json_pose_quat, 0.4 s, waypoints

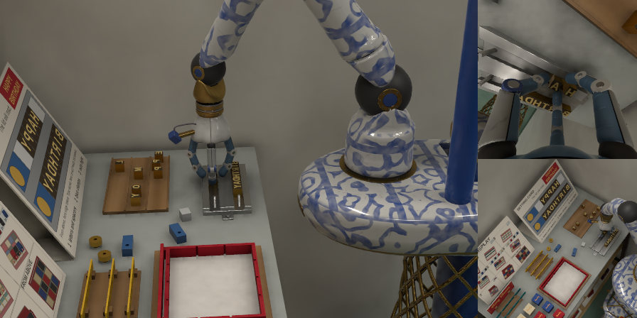R 404 -119 34, 0 1 -100, -3 -100 -1, 32, tips 0 -23 147, 20 12 147, -22 12 147. Base. Camera 454 1406 851, -6 -89 -46, -100 8 -2
{"arm": {"position": [0.404, -0.119, 0.034], "rotation": [0.003, -1.000, 0.013, 0.000], "gripper": 0.032, "thumb": [0.000, -0.023, 0.147], "index": [0.020, 0.012, 0.147], "middle": [-0.022, 0.012, 0.147]}, "base": [0.000, 0.000, 0.000]}

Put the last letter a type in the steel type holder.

{"arm": {"position": [0.402, -0.138, 0.036], "gripper": 0.031, "middle": [-0.021, 0.012, 0.147]}}
